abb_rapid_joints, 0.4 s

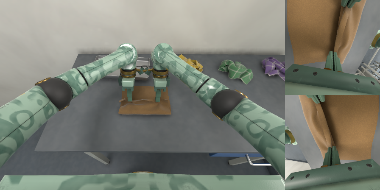R joints 57 6 -54 60 114 -141 10, 461 -73 899, -38 1 -92, 92 -3 -38, 2. L joints 65 6 -70 56 117 -127 1, 465 61 897, -38 1 -93, -93 2 38, 2. Torso joints 393. Base. Head 0 55. Camera 120 0 1418, 57 0 -82, 0 -100 0
T_ROB_R: MoveAbsJ [57.2,5.7,-54.3,60.1,113.6,-140.9,10.2], vmax, fine, tool0;
T_ROB_R: g_MoveTo 2.4;
T_ROB_L: MoveAbsJ [64.8,6.1,-69.8,56.2,117.4,-127.3,1.0], vmax, fine, tool0;
T_ROB_L: g_MoveTo 1.8;
Set_torso [392.6];
Set_base [0.0,0.0,0.0];
Set_head [0.0,55.0];

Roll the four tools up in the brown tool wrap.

T_ROB_R: MoveAbsJ [58.0,1.6,-51.7,50.0,104.4,-135.7,0.0], vmax, fine, tool0;
T_ROB_R: g_MoveTo 3.1;
T_ROB_L: MoveAbsJ [64.9,1.5,-68.3,45.0,111.6,-123.7,-7.9], vmax, fine, tool0;
T_ROB_L: g_MoveTo 2.8;
Set_base [-0.2,0.2,0.0];
